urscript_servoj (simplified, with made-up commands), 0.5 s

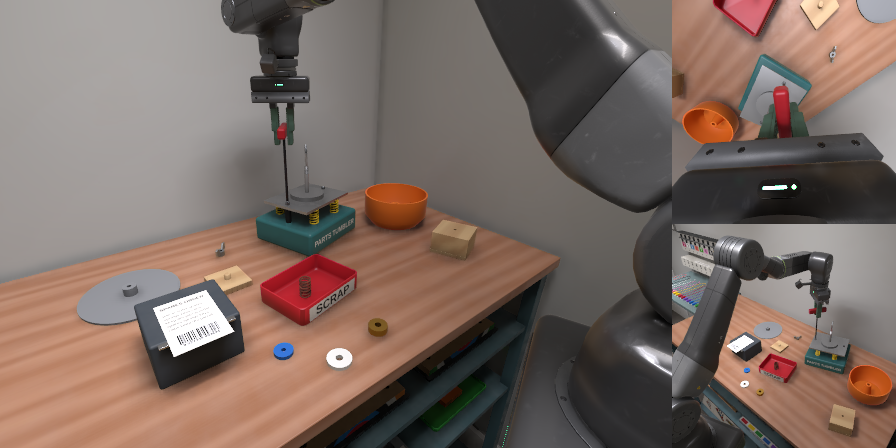R joints 13 53 45 0 81 -138, 693 -218 251, 0 0 -100, 82 57 0, 16. Torso joints 503. Base. Camera 183 348 402, 50 -76 -42, -83 -56 0
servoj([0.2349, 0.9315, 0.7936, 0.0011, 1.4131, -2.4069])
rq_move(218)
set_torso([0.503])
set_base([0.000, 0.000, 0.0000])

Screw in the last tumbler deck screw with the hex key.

servoj([0.2350, 0.9334, 0.8099, 0.0002, 1.3904, -2.8747])
rq_move(255)
set_base([0.000, 0.000, -0.0001])
